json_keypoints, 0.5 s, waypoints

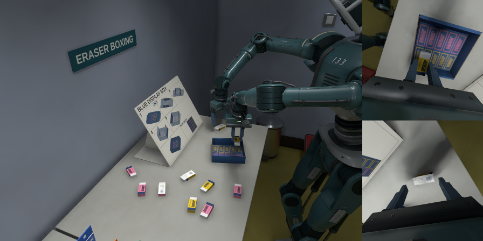R 491 -240 54, 0 1 -100, -71 -70 -1, 80. L 414 -52 66, 0 0 -100, 100 2 0, 25. Base. Camera 539 937 728, 12 -86 -50, -99 -12 -3
{"right": {"points": [490.0, -241.8, 174.3, 525.9, -205.1, 54.9, 455.2, -275.3, 53.7]}, "left": {"points": [414.6, -52.4, 186.5, 436.8, -51.9, 66.4, 392.1, -52.8, 66.5]}, "base": [0.0, 0.0, 0.000]}

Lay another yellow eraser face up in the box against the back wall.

{"right": {"points": [487.4, -242.7, 152.3, 521.8, -208.1, 32.9, 454.1, -274.1, 31.7]}, "left": {"points": [412.9, -54.2, 167.5, 433.2, -53.7, 47.4, 392.3, -54.5, 47.5]}, "base": [0.2, -0.1, 0.000]}
